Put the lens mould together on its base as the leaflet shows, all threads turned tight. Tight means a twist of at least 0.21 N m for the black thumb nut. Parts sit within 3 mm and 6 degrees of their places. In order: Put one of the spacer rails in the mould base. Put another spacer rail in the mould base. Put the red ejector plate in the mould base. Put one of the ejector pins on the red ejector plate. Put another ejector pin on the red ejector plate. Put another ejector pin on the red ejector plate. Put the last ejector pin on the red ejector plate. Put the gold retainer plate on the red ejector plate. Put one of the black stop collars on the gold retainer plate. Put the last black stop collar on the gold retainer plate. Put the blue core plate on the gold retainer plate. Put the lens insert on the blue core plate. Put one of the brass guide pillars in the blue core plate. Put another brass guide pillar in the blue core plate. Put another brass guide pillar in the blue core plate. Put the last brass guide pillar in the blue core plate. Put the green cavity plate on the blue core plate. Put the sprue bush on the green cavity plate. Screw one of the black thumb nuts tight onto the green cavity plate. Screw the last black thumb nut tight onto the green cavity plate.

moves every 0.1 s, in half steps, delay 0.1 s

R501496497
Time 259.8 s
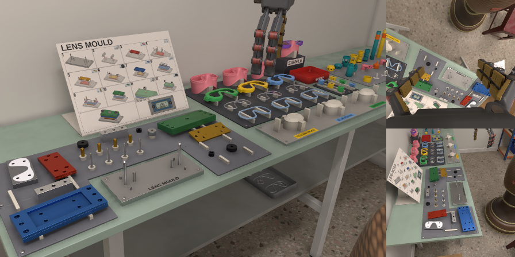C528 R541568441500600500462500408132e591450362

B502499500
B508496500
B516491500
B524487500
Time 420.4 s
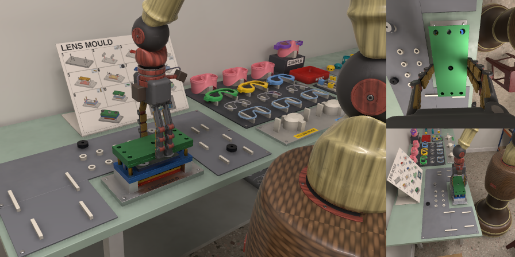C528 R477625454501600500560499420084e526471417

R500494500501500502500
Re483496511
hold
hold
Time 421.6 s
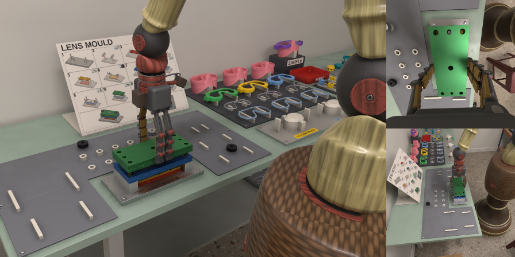C528 R477629455500600500560500420084e523472419

hold
hold
R503492501
hold
hold
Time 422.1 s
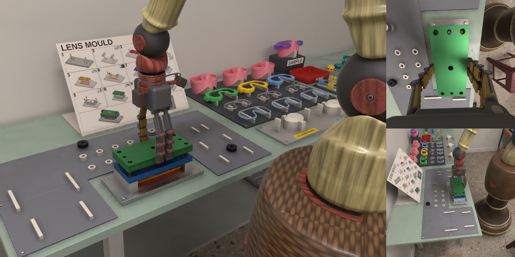C528 R477629455500600500560500420084e523472419

hold
R502502499
R502510499
R502512499
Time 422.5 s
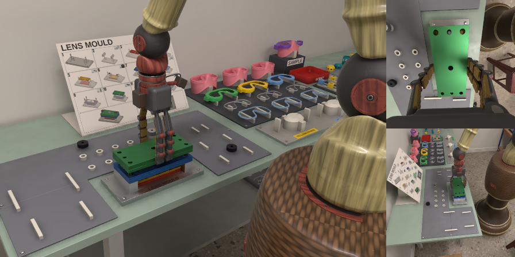C528 R477630455500600500560500420084e522473420

R502508499
R502502499
hold
hold
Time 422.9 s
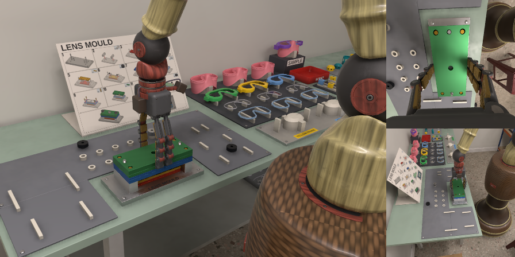C528 R477633455501600500560500420084e521475421

R502498499500500500514
hold
hold
hold
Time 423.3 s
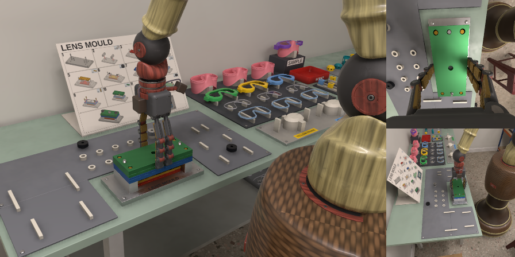C528 R477633455500600500560500420085e521475421

hold
hold
R504496498
hold
hold
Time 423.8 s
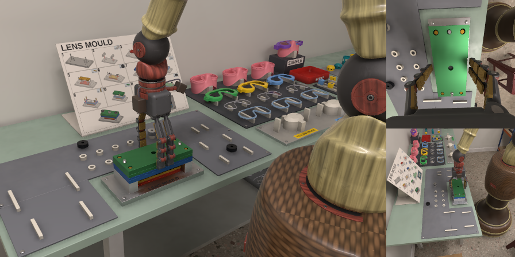C528 R477633455501600500560500420098e521475421

hold
R501474502
R500452509500500500460
R497454539500500500460
R494474572500502500460
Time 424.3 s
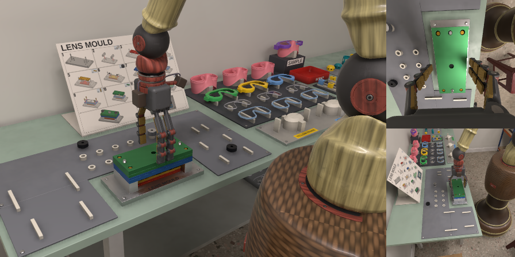C528 R477628456500600500560500420098e523472419

R490490592
R490498597500500500460
R491504594501500502460
R492510591503500501460
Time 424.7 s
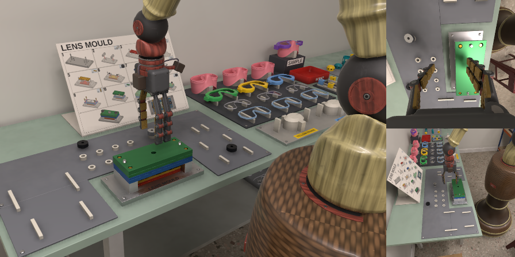C528 R475625474501600499559499420082e523475428

R493518589503500501467
R491524585
R490530583
R491530580
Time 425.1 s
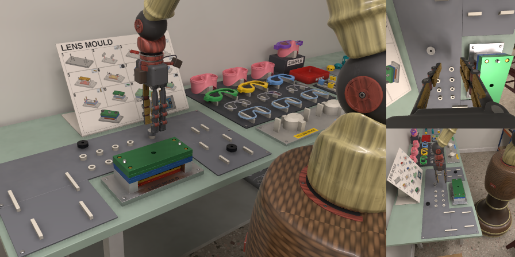C528 R473629494500600499559499420046e521484440

R494528563
R497522544
R498510519
R501502502
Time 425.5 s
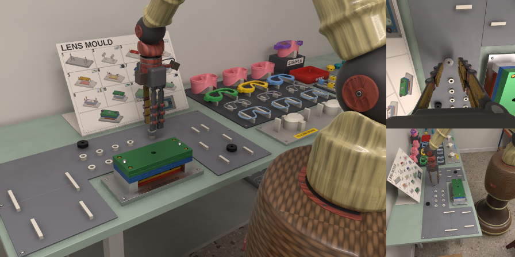C528 R471636509500600499559499420040e518494450

hold
R501496497
R499498498
R499510498
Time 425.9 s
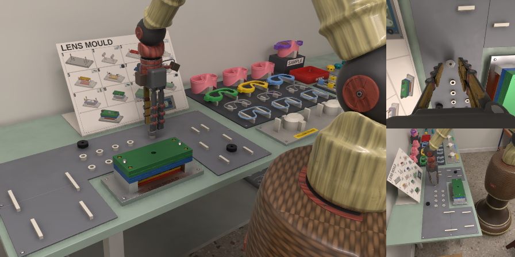C528 R471637509500600500559500420040e518494450

R501520497
R501522497
R501516497
hold
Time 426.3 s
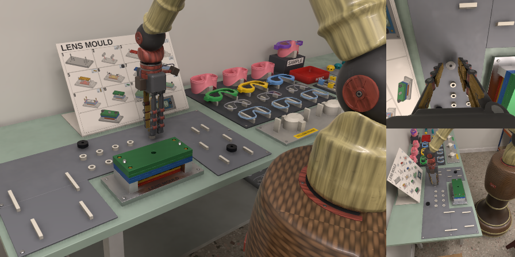C528 R471641510500600500559500420040e517497451

hold
R501496497
R501498497501500502473
hold
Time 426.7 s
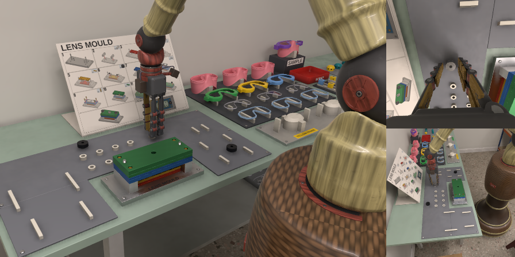C528 R471642509500600500559500420040e517498451

R501496497500500500500
hold
hold
hold
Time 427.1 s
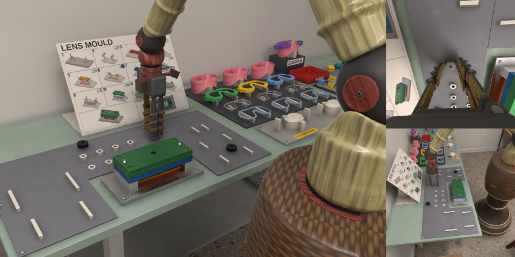C528 R471642509500600500559500420032e517498451

hold
hold
hold
hold
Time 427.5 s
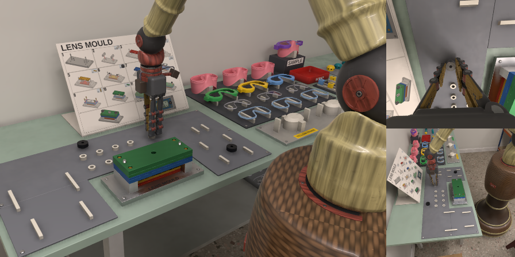C528 R471642509500600500559500420026e517498451

hold
hold
R501472497
R502446495
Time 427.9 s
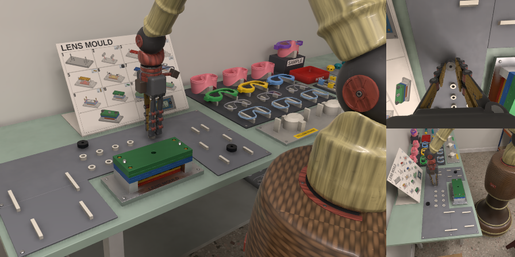C528 R471642509500600500559500420026e517498451

R504434480
R506440463
R505452448
R507462438
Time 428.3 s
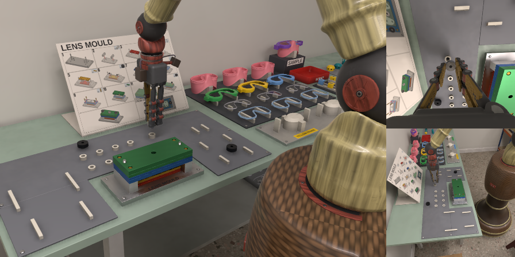C528 R472631506499600501559501420026e520489446

R509470433
R509472433
R509472433
R509472433
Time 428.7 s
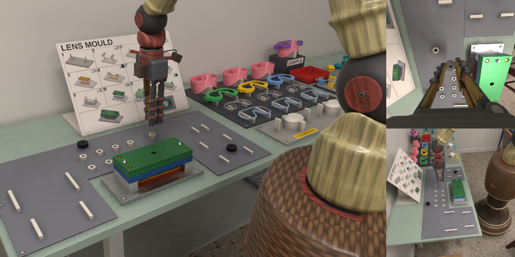C528 R473624492499600501559501420026e523480436

R510474430
R510474430
R508476431
R508480431
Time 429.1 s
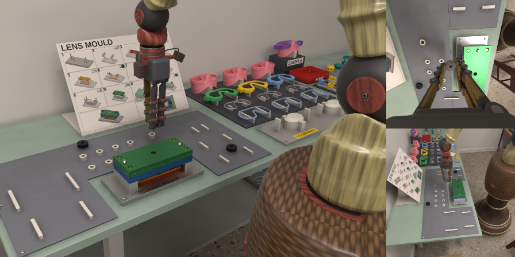C528 R475619477499600501559501420026e526473427

R509484428
R510488430
R509502437
R507514447
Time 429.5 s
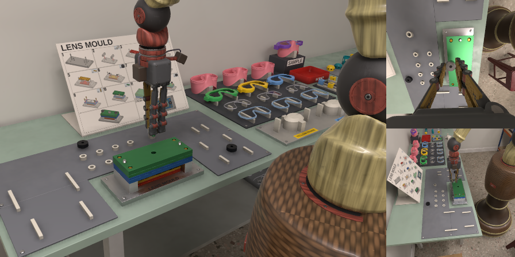C528 R476616462500600501559501420026e529467418

R505526469
R504528489
R503518501
hold
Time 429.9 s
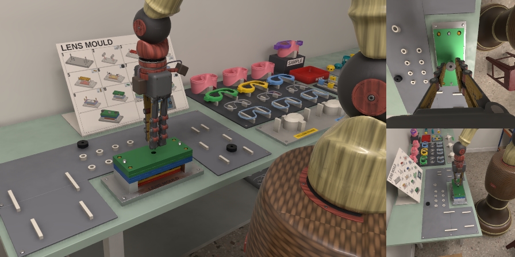C528 R477622455500600500559500420026e527469417

hold
hold
R503504496
R502512499
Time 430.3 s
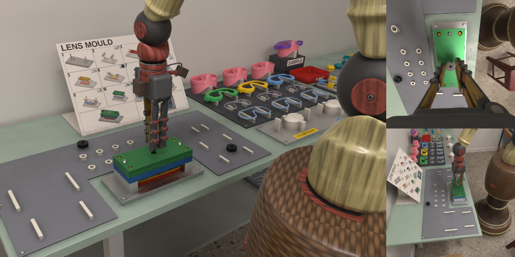C528 R477622455500600500559500420026e527469417

R502518499
R502520499
R504524498
R504528498
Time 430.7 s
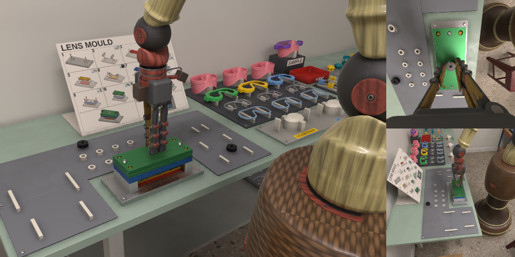C528 R477626455500600500559500420026e525471418

R504522498
R504522498
hold
hold
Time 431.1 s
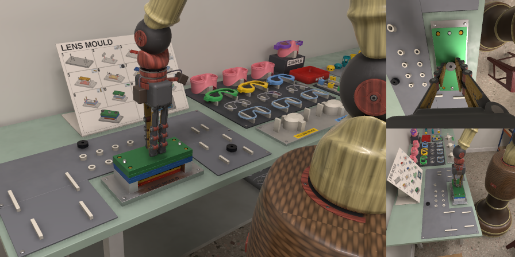C528 R477627455499600500559501420026e524472419

R504508498
R504496498
R504494498
R504492498
hold
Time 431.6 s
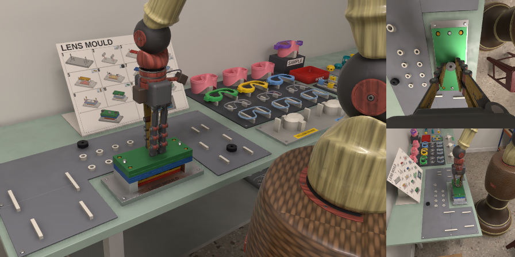C528 R477627455500600500559500420026e524471418

hold
R502494499
R502496499500500500516
hold
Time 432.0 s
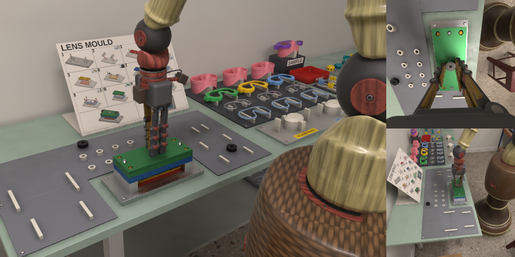C528 R477627455500600500559500420026e525471418

R502498499
hold
hold
hold
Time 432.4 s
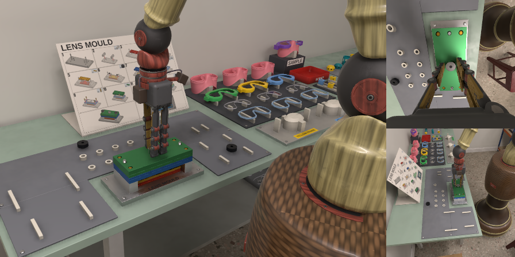C528 R477627455500600500559500420037e525471418

hold
hold
R515480508
R532466520
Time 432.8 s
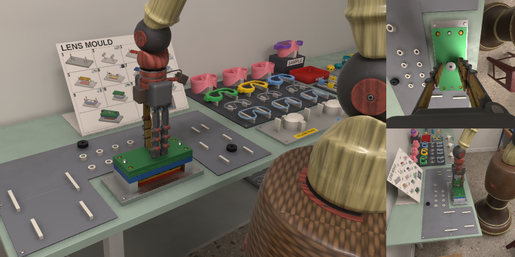C528 R478626455500600500559500420042e525471418

R559476538500500500503
R581500551
R589512558
R590514560
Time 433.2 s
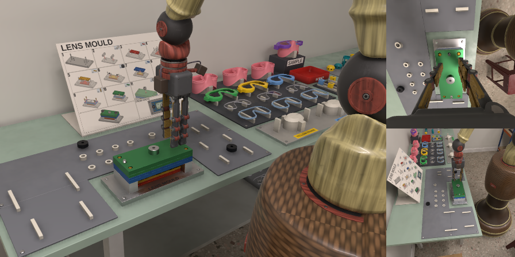C528 R491623464499600500559500420044e532468421

R589518558
R588524557
R588530557502500499500
R588532555
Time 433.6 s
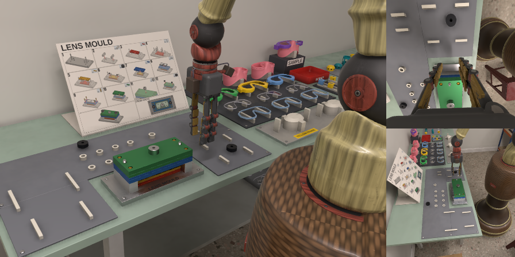C528 R510628477499600499559500420045e540470429

R586532556
R582532553
R568530542
R549528531
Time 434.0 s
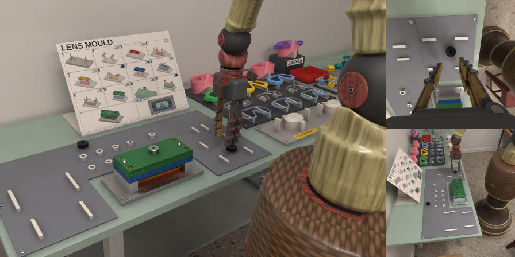C528 R528636489499600499559500420045e548475440

R526514516
hold
R501496497
hold
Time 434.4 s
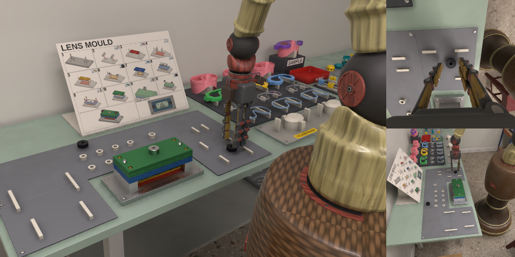C528 R533639493499600500559500420045e550478445

hold
hold
R499512498
R498524496
R500526496
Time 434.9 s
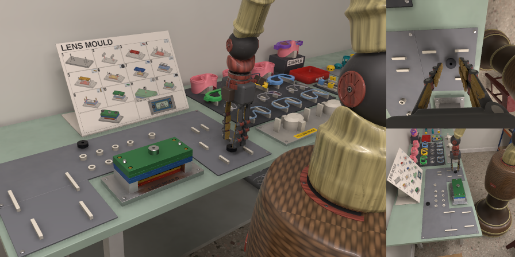C528 R533640493500600500559500420045e550479445

R502516499
R503506496
R501500497
hold
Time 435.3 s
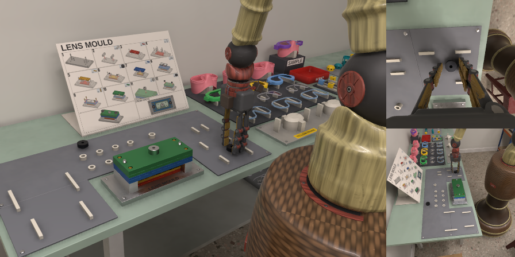C528 R533645493500600500559500420045e549482448

R501496497500500500472
hold
hold
hold
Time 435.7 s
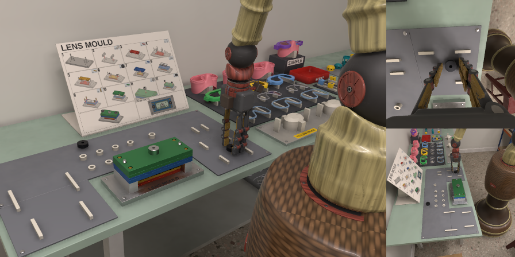C528 R533645492500600500559500420043e549482448

hold
hold
hold
hold
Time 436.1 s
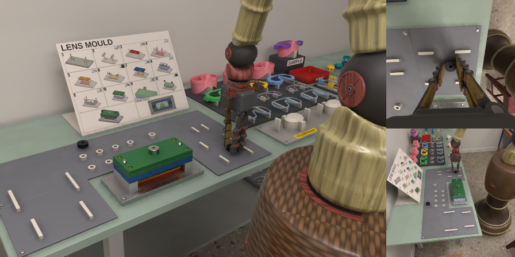C528 R533645492500600500559500420030e549482448

hold
hold
R483484488500482500500
R463470474500460500500
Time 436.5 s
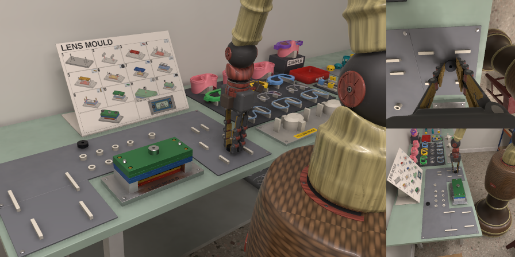C528 R533645492500600500561500421030e549482448

R446456462500444500500
R438448455501432502500
R435448454499428503500
R432450453498426501500
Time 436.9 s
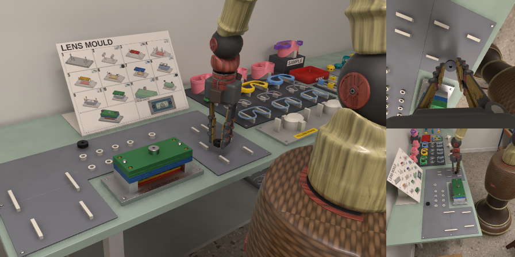C528 R520635484500600501589500455030e544476439

R432450453498426501500
R430448454498426501500
R429452452498426501500
R432462453498430501500
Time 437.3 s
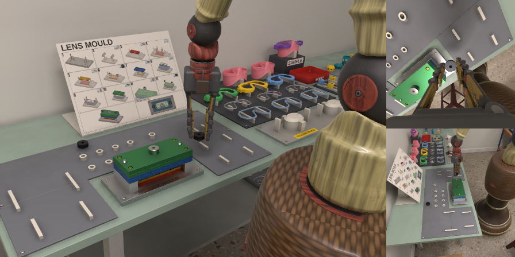C528 R505625474500600500600500509030e540470428

R446484462499446503500
R463502474499462503500
R481506485498480501500
hold
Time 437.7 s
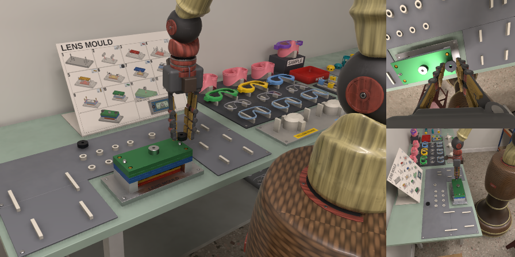C528 R494623467500600500589500545030e535468422

hold
hold
R502502499
R502508499
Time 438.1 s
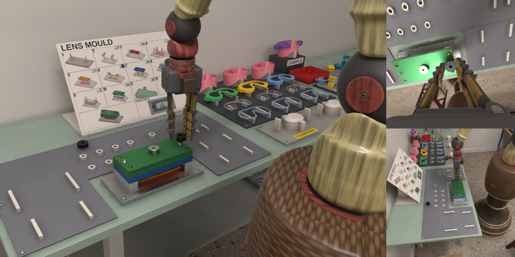C528 R494623467500600500589500545030e535469423

hold
hold
R502498499501500502500
hold
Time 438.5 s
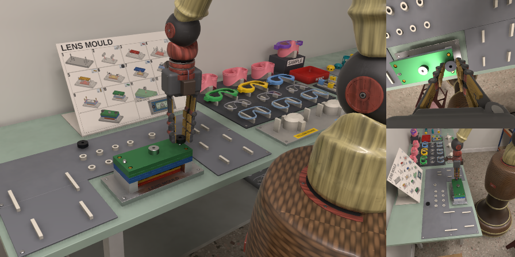C528 R494625467500600500589500545030e534469423

hold
R502496499500546500500
R502496499500592500500
R502496499500608500500
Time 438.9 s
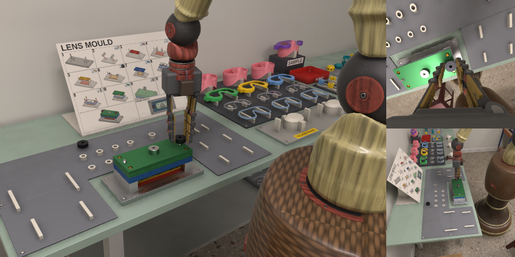C528 R494625467500600500597500523030e534469423

R502496499500608500500
R502496499502608499500
R502496499502608499500
R502496499500608500500
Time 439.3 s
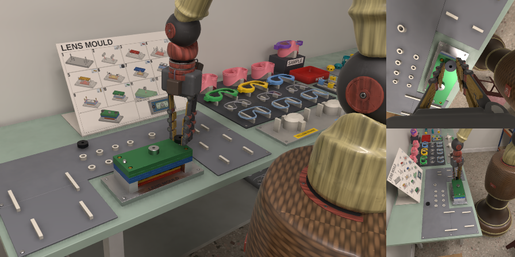C528 R494625467500600500577500437030e534469423

R502496499500610500500
R502496499500610500500
R502496499500608500500
R502496499500608500500
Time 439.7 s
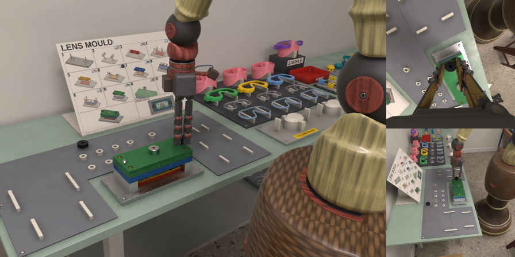C528 R494625467500600500516500401030e534469423

R502496499500610500500
R502496499500610500500
R502496499500608500500
R502496499500608500500
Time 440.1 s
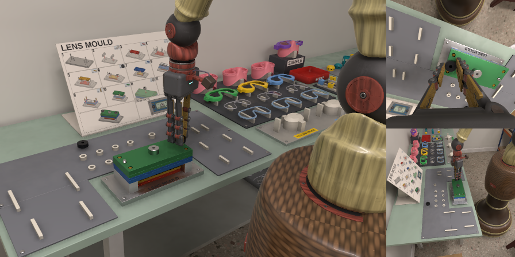C528 R494625467500600500438500421030e534469423

R502496499500608500500
R502496499500610500500
R502496499500610500500
R502496499500608500500
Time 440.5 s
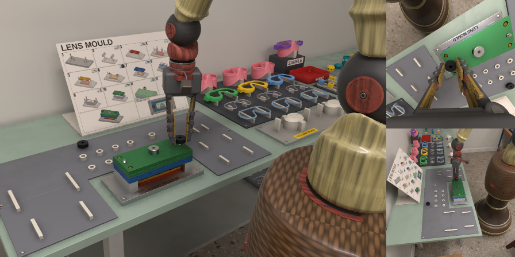C528 R494625467500600500400500492030e534470423

R502496499500608500500
R502496499500610500500
R501496497500610500500
R501496497500608500500
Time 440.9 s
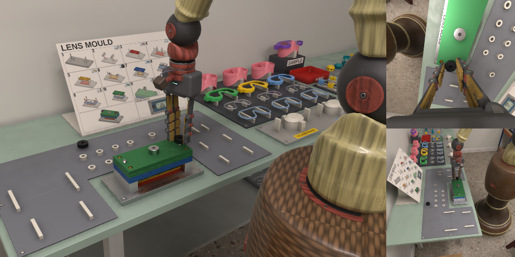C528 R494625467500600500433500575030e534470423

R501496497500608500500
R502496499500608500500
R502496499500608500500
R502496499500610500500
